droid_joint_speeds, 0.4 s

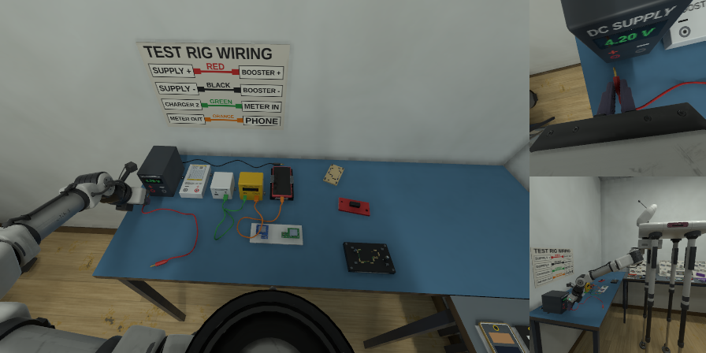R joints -92 98 115 87 -106 -39 12, 681 443 45, 45 0 -89, 1 -100 0, 10. Torso joints 676. Base. Camera 249 4 666, 67 3 -74, 5 -100 0

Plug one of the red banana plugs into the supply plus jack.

[0.05, 0.01, 0.00, -0.02, 0.02, 0.00, -0.07, 1.00, 0.000, 0.000, 0.000, 0.000]
